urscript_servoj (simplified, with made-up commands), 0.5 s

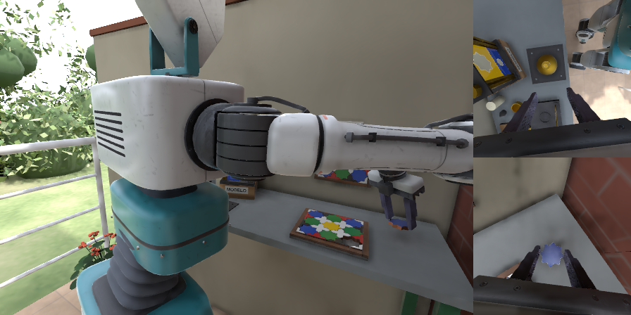R joints 88 48 -96 83 -113 70 -117, 627 -342 60, 39 -16 -91, -38 -92 0, 57. L joints 101 71 -77 135 110 -103 -5, 298 267 190, 0 0 -100, -95 -30 0, 70. Torso joints 379. Base. Camera -179 -454 390, 67 71 -22, 73 -69 2
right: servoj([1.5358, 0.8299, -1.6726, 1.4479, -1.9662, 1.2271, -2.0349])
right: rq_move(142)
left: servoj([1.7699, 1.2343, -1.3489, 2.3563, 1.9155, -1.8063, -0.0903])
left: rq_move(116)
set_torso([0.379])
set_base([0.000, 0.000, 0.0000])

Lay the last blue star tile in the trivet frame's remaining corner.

right: servoj([1.5430, 0.9546, -1.6941, 1.9517, -2.0604, 1.4084, -1.6198])
right: rq_move(161)
left: servoj([1.7708, 1.2340, -1.3486, 2.3567, 1.9159, -1.8072, -0.0897])
set_base([0.000, 0.000, 0.0001])
